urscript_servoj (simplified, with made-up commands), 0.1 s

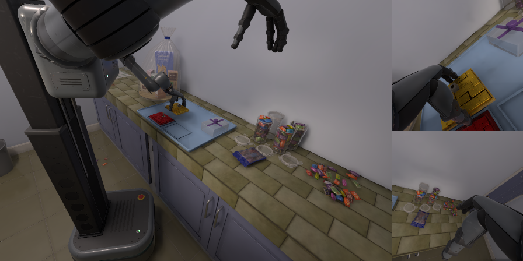R joints 81 78 -44 97 -98 88 -143, 567 -204 1292, 1 0 -100, 100 0 1, 96, tips 17 -11 123, 29 104 124, 6 105 125, -18 105 121. L joints -11 73 -39 128 2 -67 99, 405 339 839, -1 1 -100, -84 -54 0, 91, tips 16 6 123, 29 -101 124, 6 -101 124, -14 -43 56. Torso joints 717. Base. Camera 304 -714 1345, 19 82 -54, 98 -17 8
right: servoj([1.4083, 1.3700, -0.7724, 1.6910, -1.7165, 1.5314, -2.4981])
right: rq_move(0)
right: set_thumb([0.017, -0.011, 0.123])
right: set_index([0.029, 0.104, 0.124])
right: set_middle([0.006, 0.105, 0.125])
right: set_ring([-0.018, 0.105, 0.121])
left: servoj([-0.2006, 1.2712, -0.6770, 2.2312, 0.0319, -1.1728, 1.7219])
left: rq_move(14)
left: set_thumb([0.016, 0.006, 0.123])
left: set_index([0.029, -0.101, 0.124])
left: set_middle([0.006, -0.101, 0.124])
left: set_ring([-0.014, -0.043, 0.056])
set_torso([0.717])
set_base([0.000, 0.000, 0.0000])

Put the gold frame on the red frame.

right: servoj([1.4073, 1.3712, -0.7722, 1.6928, -1.7170, 1.5301, -2.4975])
right: set_middle([0.006, 0.104, 0.125])
left: servoj([-0.3629, 1.3353, -0.6631, 2.3336, -0.0857, -1.1697, 1.8177])
left: rq_move(53)
left: set_thumb([0.019, -0.027, 0.124])
left: set_index([0.028, -0.083, 0.126])
left: set_middle([0.006, -0.088, 0.125])
left: set_ring([-0.013, -0.043, 0.056])
set_base([0.000, 0.000, 0.0002])
